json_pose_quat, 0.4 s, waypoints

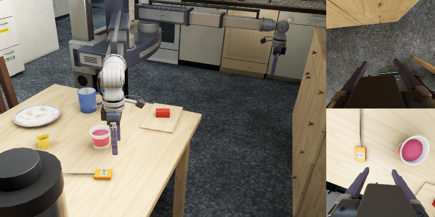R 343 -771 816, 0 0 -100, -37 93 0, 68. L 793 169 817, 0 0 -100, 0 -100 0, 80. Camera 762 -1480 1401, -30 82 -48, 93 36 3
{"right": {"position": [0.343, -0.771, 0.816], "rotation": [0.000, -0.191, 0.982, 0.002], "gripper": 0.068}, "left": {"position": [0.793, 0.169, 0.817], "rotation": [0.001, -1.000, 0.000, 0.001], "gripper": 0.080}}

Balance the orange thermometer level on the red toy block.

{"right": {"position": [0.333, -0.859, 0.815], "rotation": [0.000, -0.191, 0.982, 0.000]}, "left": {"position": [0.793, 0.169, 0.816]}}
